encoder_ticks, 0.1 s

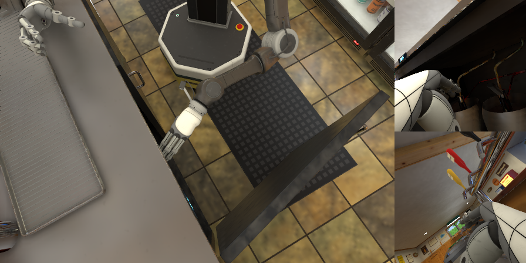R joints 55 76 -48 104 -110 -13 -90, 656 -165 1022, 21 98 3, 89 -20 42, 104, tips 9 -10 133, 25 112 135, 7 113 135, -11 113 131. L joints 36 31 -43 88 -14 -28 81, 795 94 694, 57 -43 -70, -77 1 -63, 104, tips 9 10 133, 25 -112 135, 6 -113 135, -11 -113 131. Torso joints 472. Camera 952 297 1511, -26 -13 -96, -27 96 -6
2671,2913,1504,3230,792,1903,1029,104,9,-10,133,25,112,135,7,113,135,-11,113,131,2458,2402,1559,3049,1892,1733,2975,104,9,10,133,25,-112,135,6,-113,135,-11,-113,131,472

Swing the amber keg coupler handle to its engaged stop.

2671,2913,1504,3230,792,1903,1029,104,9,-10,133,25,112,135,7,113,135,-11,113,131,2460,2399,1558,3046,1892,1733,2974,104,9,10,133,25,-112,135,7,-113,135,-11,-113,131,472
